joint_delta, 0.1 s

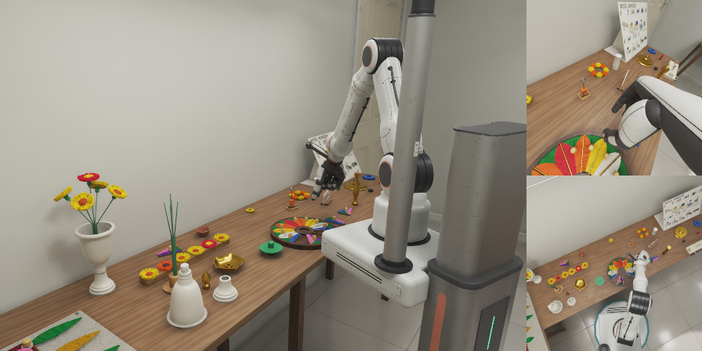R joints 18 24 122 84 -5 -42, 629 -153 121, 18 28 -94, 61 -78 -12, 27, tips 21 33 177, 21 101 178, 9 61 105, -14 57 94, -30 56 85. Torso joints 578. Base. Camera -628 860 681, 82 -49 -29, -51 -86 1

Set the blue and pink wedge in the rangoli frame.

R552514475435605408500t500499500i500500500m500501500r500500500l500500500 B500500500
